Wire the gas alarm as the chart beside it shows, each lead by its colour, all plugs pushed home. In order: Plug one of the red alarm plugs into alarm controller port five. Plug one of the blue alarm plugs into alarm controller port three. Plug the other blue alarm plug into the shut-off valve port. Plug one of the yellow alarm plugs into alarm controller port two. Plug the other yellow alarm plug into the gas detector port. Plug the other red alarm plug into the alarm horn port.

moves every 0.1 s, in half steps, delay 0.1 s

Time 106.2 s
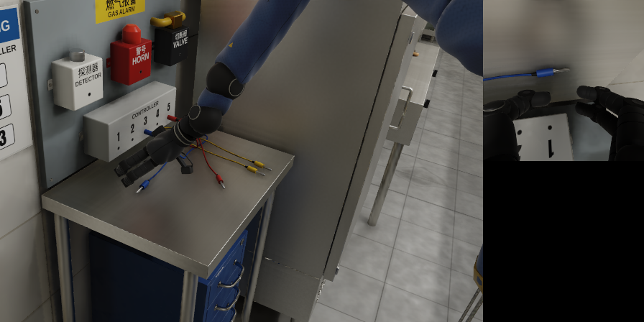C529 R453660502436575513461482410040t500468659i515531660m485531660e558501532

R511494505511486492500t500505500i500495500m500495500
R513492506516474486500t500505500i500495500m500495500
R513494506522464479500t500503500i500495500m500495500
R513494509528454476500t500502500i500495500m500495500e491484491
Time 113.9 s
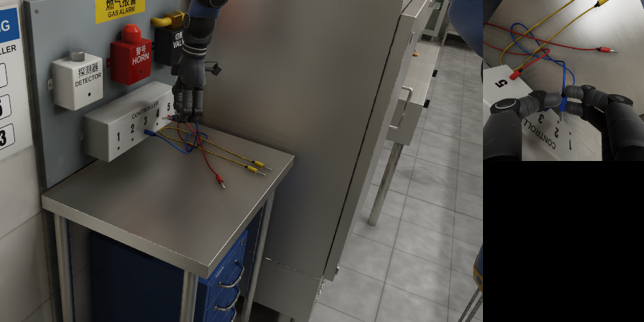C529 R479632542491600501535504406004t500485659i515510660m485513661e569470522

R524446586496558498500e529510517
R522444585496558498500t500515490i500489493m500485492e523512516
R519444586498556499500
R516444584498552499500
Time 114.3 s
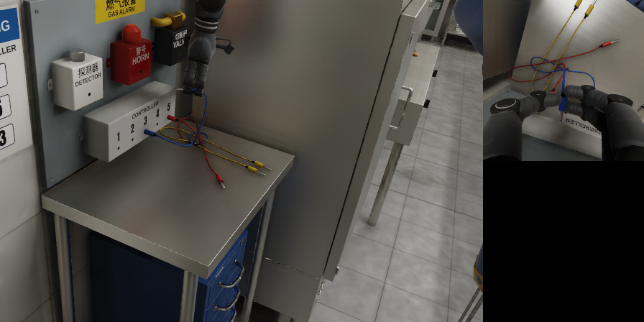C529 R484621562492600502491501400004t500485659i515510660m485513661e578469525

R510448583498540499500t500517489i500488493
R501454574500526500500m500484491
R495468551501512498500
R490482529503504499500t500518488i500487492m500483491
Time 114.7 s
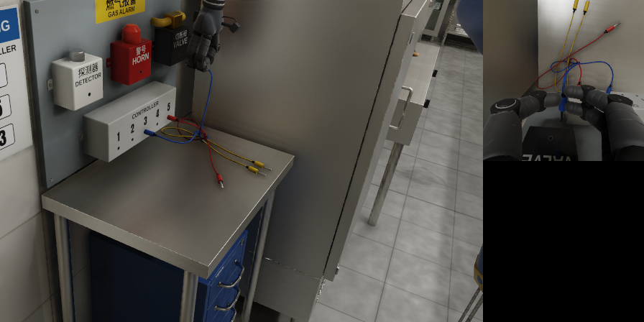C529 R487610580493600502461499408004t500486659i515510660m485514661e581470527

R493492510
R497496501
hold
hold
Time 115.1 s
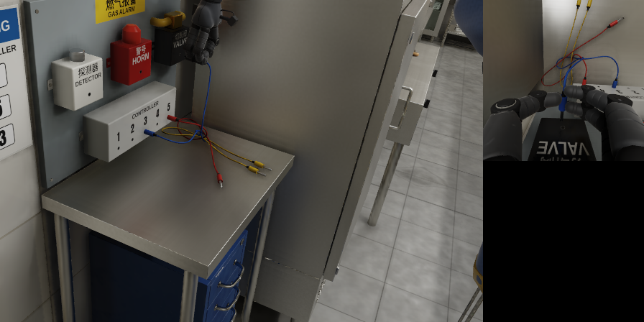C529 R485608585493600503459500409004t500486659i515510660m485514661e579470526

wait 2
R500498496
R498498495
hold
R502496496
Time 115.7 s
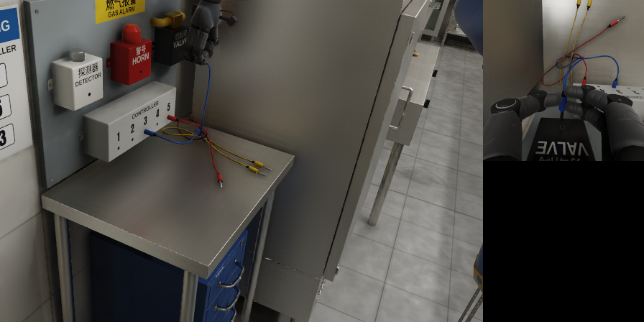C529 R485608584493600503459500409004t500486659i515510660m485514661e579470526

hold
hold
R498496499
R494494499
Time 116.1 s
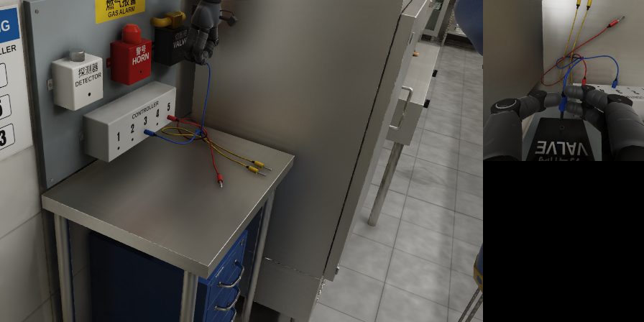C529 R485608584493600503459500409004t500486659i515510660m485514661e579470526

R491494500500498500500
R491494500
R491496500
R490496502
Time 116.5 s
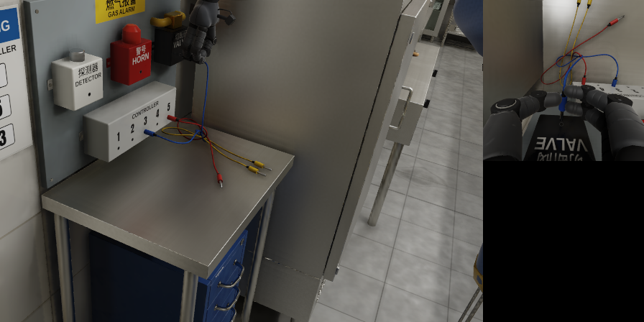C529 R483608585493600503460500408004t500486659i515510660m485514661e577470526

R492496503
R492496503
R490496502
R489498504
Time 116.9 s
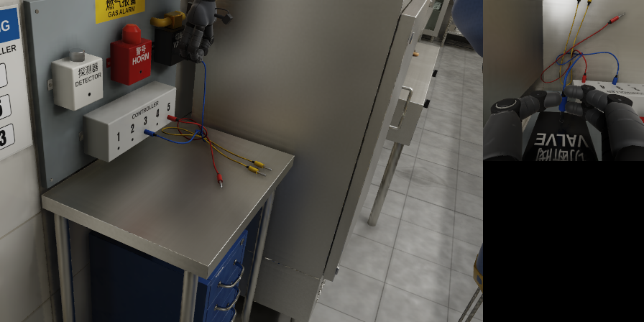C529 R481607586493600503460500408004t500486659i515510660m485514661e576471526

R490500502t500519487i500486491m500482490
R490498502
R489498504
R489498504
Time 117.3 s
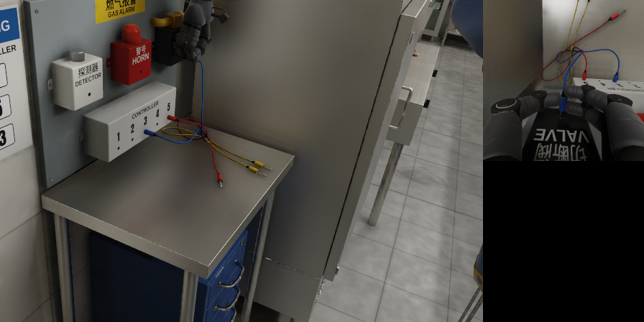C529 R479607587493600503460500408003t500486659i515510660m485514661e573472526

R489498504
R489496504
R487496504
R484498505
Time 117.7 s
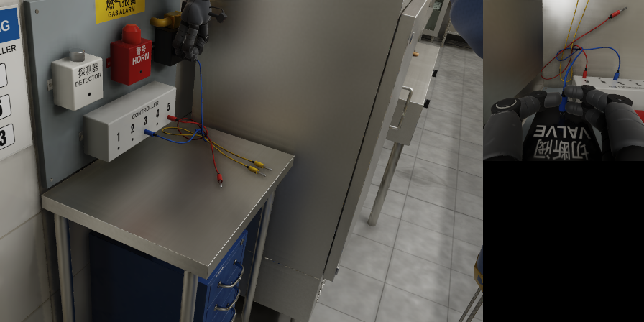C529 R477607587493600503460500409003t500486659i515510660m485514662e571474526

R482498504
R485498504
R485498504
R484498505
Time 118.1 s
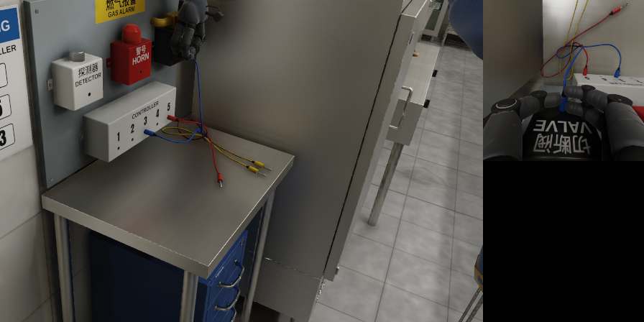C529 R475607589493600503460500409003t500486659i515510660m485514662e569475525

R479498507
R476498508
R499500497500500500500
R502498496
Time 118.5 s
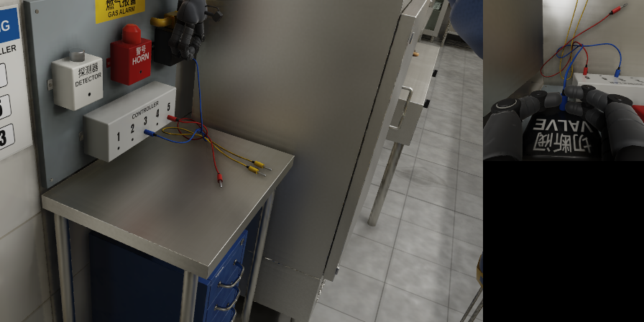C529 R474608589493600503460500408003t500486659i515510660m485514662e567476525

hold
hold
hold
hold
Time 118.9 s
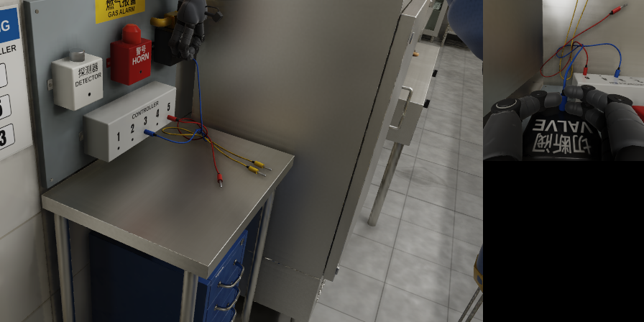C529 R474608589493600503460500408003t500486659i515510660m485514661e568475525

R500496496
R503494495
hold
hold
Rt500516489i500488493m500484491
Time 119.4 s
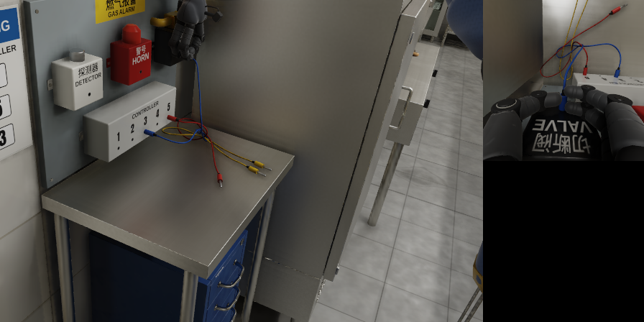C529 R474608589493600503460500408003t500486660i515510660m485513661e569475525

Rt500507494i500497496m500494495
R504492496t500495499i500508499m500505498
R504490497t500490501i500512500m500509499
R504482497t500490501i500513501m500509499
R506476496t500494500i500507501m500506500
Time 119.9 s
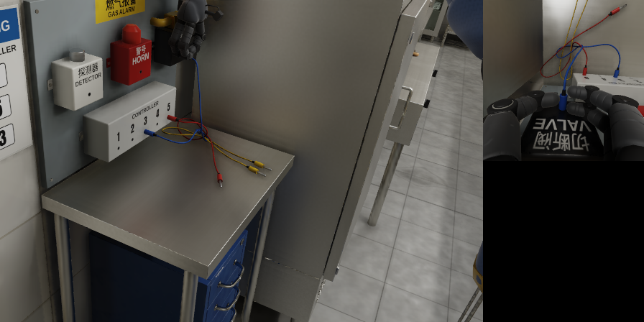C529 R475606588493600503460500408016t500480659i515518660m485518660e569474525

R523480480499490502500m500502500
R543488463499478502500
R555502454499460502500
R558516451497444501500t500501500
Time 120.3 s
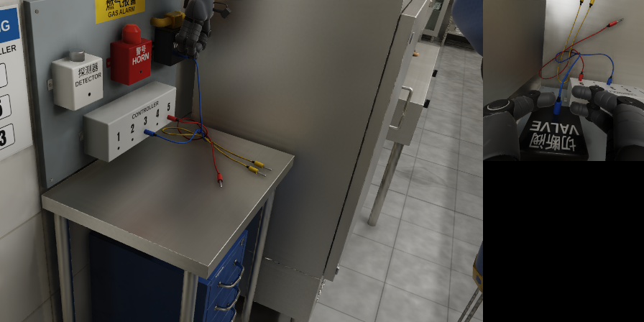C529 R481604583492600502471499404024t500476659i515522660m485522660e575469524

R555524454495436502500
R548524455495432502500
R547524456496432500500
R548524457496432500500
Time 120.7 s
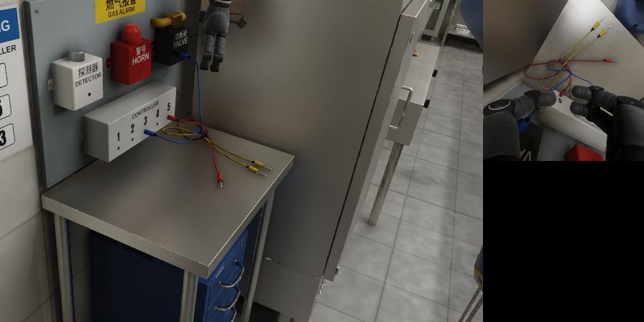C529 R492609573492600495521497402023t500477659i515522660m485522660e582462522

R547524456496432500500
R547524456496434498500
R547524456496434498500
R546526458496434498500
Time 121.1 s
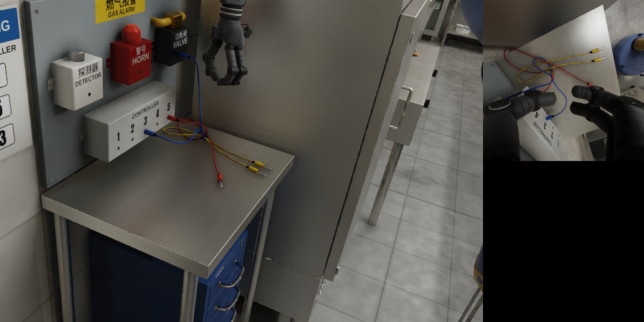C529 R502615563497599489567494426023t500477659i515522660m485522660e579456518

R546528458496434498500
R544530457497432496500
R542532461497432496500
R541536463499434497500
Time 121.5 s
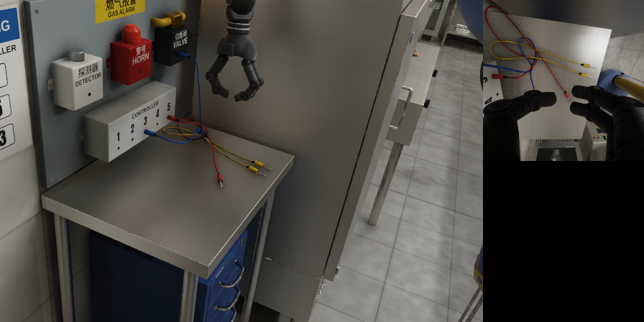C529 R512622554506599488595491469023t500477659i515522660m485522660e571452511

R541540463499434497500
R539544463500434496500
R537548467500434496500
R532550471500432496500
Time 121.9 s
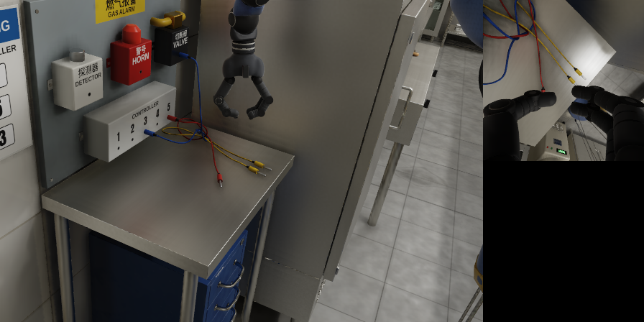C529 R521632546514599492597488520023t500477659i515522660m485522660e557452504

R530554475502432496500
R526558479502434496500e438542489
R523564485502434496500
R518568491503436499500
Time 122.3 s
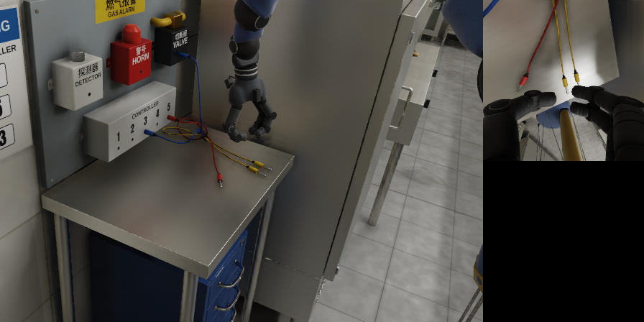C529 R527645542519598501574485566023t500477659i515522660m485522660e543458499

R513574497503450499500
R505574503503466499500
R502556505502482501500
R502532505
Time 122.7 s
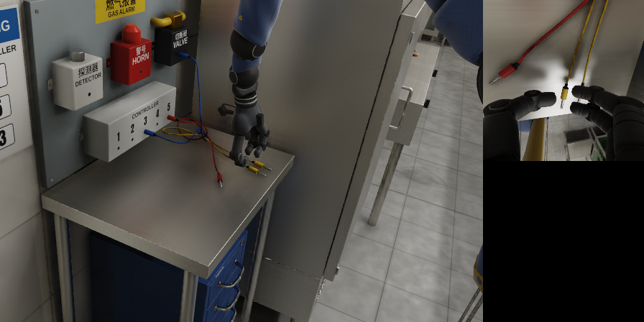C529 R528662542519598509547483587023t500477659i515522660m485522660e532470500

R501512503
hold
hold
hold
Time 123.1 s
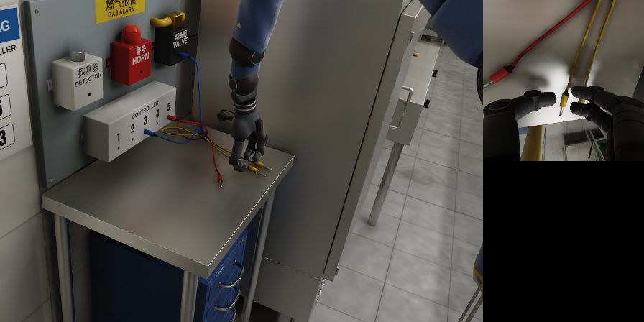C529 R528665543518598509547483587023t500477659i515522660m485522660e531474501

hold
R503498499
R504498500
R506498501
hold
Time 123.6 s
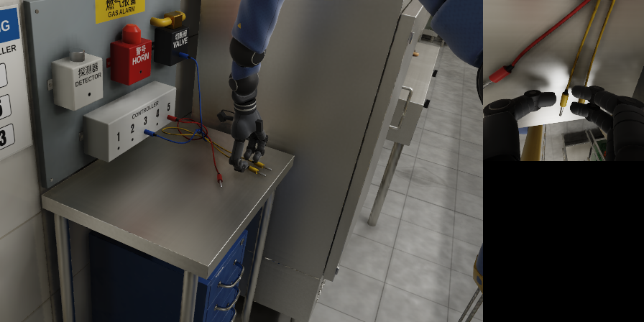C529 R528665543518598509547483587023t500477659i515522660m485522660e531474501

hold
hold
R504498500504500502500t500501500i500499500
R509500500509500504500t500506497i500495498m500495498
R513500497513502509500t500501500i500499500m500499500
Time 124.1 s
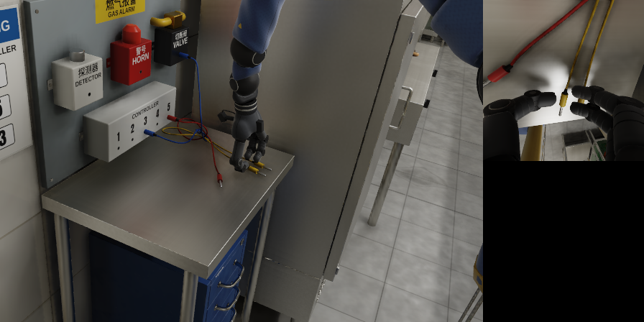C529 R529665543518598510547482587022t500477659i515522660m485522660e531474501

R513502497513502509500t500506497i500495498m500495498
R509504500508500506500t500500501i500499501m500499501
R505508503t500503499i500497499m500497499
R504508502t500497502i500501501m500501501
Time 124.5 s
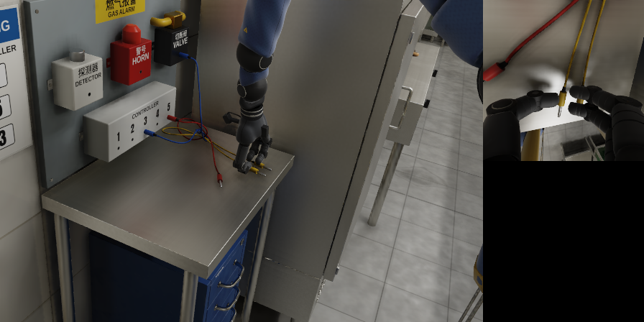C529 R531666543513597518548478585014t500482657i515518659m485518659e531474501

R504508502t500498501m500500501
R504508502i500501501m500501501
R504508500
R504508500
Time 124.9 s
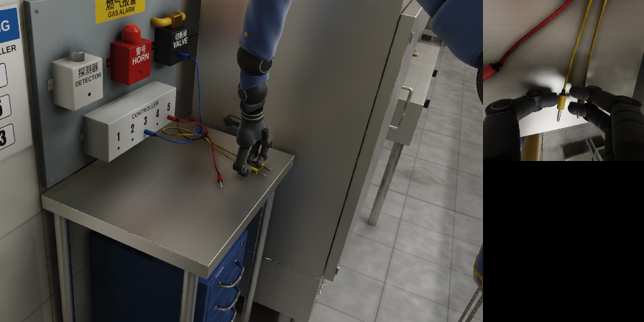C529 R531669544513597518548478585016t500480658i515519660m485518660e530476502

R504508502
R503496499t500500501
hold
Rt500500501
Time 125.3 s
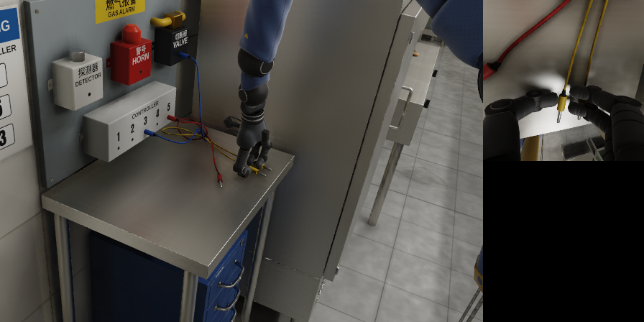C529 R531669544512598518548478585016t500480658i515519660m485519660e530477502

hold
hold
hold
R501498503t500505500i500495500m500495500
R498496504
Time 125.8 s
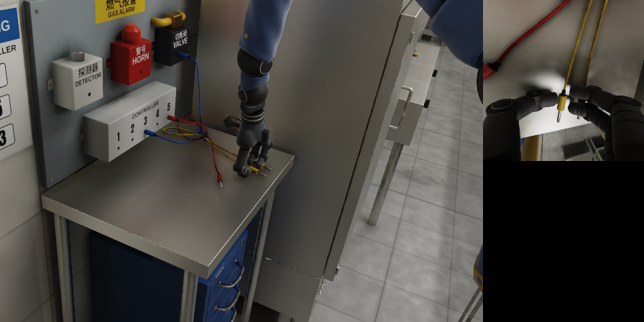C529 R531669544513598518548478585016t500480659i515519660m485518660e530477502

Ri500495500
Rt500504500i500495500m500495500
Ri500495500m500495500
Rt500498500i500495500m500501500
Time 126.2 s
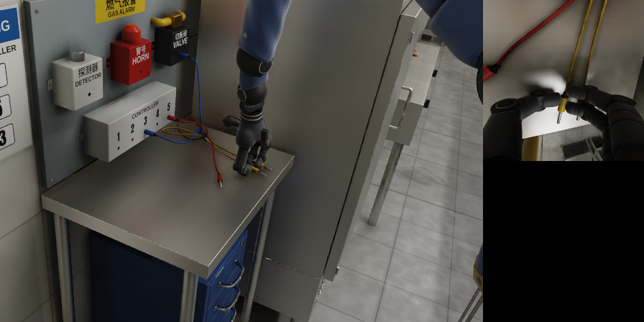C529 R531669544513597518548478585006t500485659i515513660m485514660e530477502

Rt500498499i500495499m500501499
Rt500504497i500497498m500496498
Rt500512494i500493496m500490496
Rt500517490i500489493m500485493
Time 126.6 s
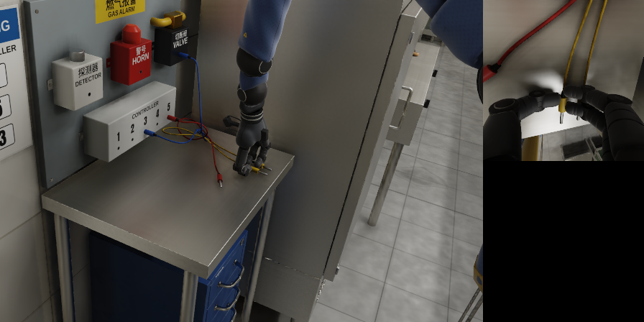C529 R531669544513597518548478585005t500484658i515510660m485513660e530477502

Rt500518489i500487492m500484492
Rt500518488m500484491
Ri500486491m500483491
R502500501t500518488
hold
R503500499
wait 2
R502486496
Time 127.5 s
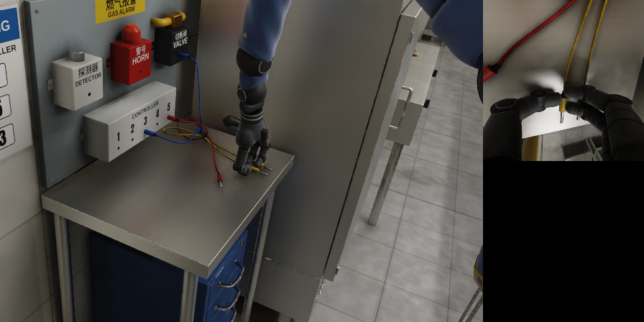C529 R531669544513597518548478585004t500485659i515510661m485514661e530477502

R495470493500504500500
R478458487499516502500
R462456478497530501500
R453464478496550503500
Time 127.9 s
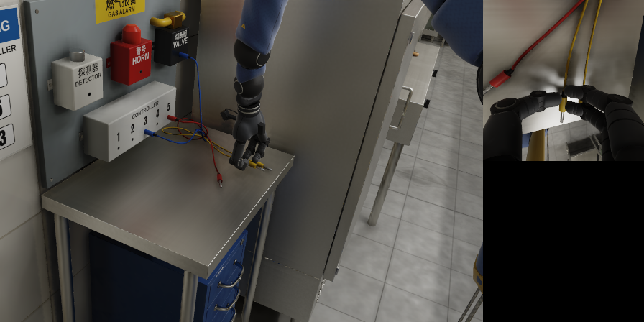C529 R527663542514598517556478580004t500485659i515510661m485514661e531472500

R453478483494564504500
R453486483493570505500
R456488485494572508500
R459488484496572509500
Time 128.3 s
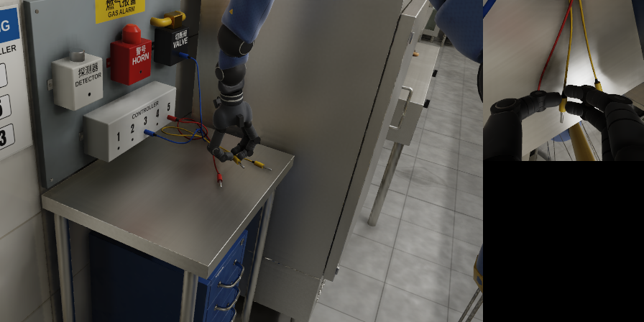C529 R516659538515599506588484545004t500486659i515510661m485514661e537469503

R459486484496572507500
R459486484498570508500
R460488482498570508500
R459490484500570509500
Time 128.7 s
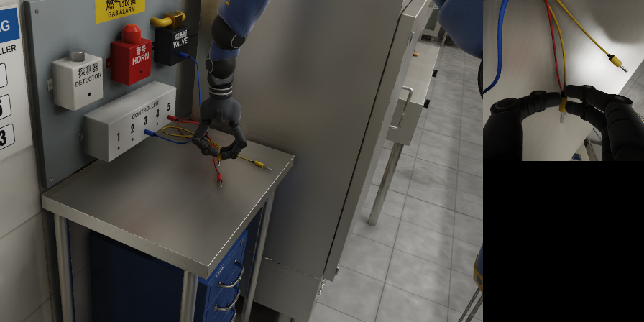C529 R506657534510600497599490492004t500486659i515510661m485514661e545470509

R459490484502572510500
R458488481503572508500e530524533
R458488481503570508500
R457488483504570506500
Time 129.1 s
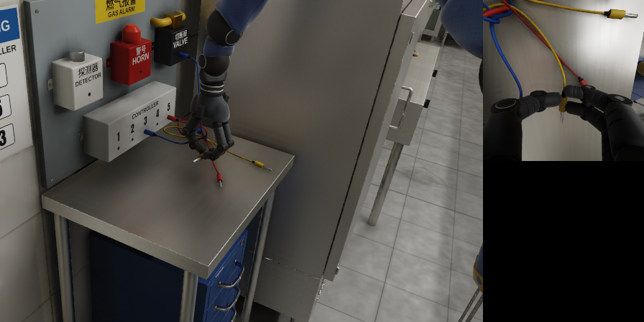C529 R496655531501600496581497441004t500486659i515510661m485514661e553472516

R455488482506572505500
R456490480506572505500
R456490480506570505500
R455490482507572504500
